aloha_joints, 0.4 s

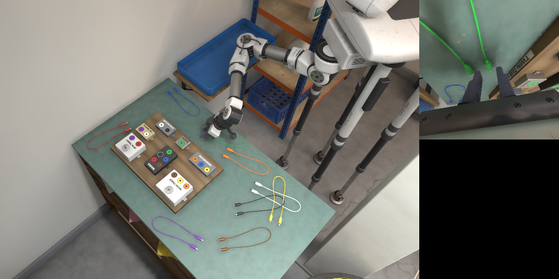R joints 51 82 -105 121 -137 89 -75, 739 13 34, 47 -27 -84, 51 86 1, 28. Torso joints 682. Base. Camera 925 898 1385, -13 -53 -84, -98 20 2
[0.887, 1.430, -1.830, 2.105, -2.389, 1.555, -1.305, 0.25, 0.682, 0.000, 0.000, 0.000]

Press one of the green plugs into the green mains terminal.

[0.856, 1.423, -1.935, 2.144, -2.611, 1.602, -1.203, 0.25, 0.683, 0.000, 0.000, 0.000]
